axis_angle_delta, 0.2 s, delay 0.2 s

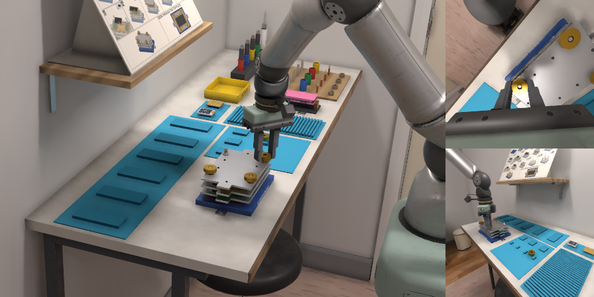R 451 -135 82, 0 0 -100, 66 75 0, 27. Camera 67 1387 839, 28 -86 -43, -94 -33 5

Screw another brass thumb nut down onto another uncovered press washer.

position: 0.0 -0.1 -0.1; gripper: 4.2
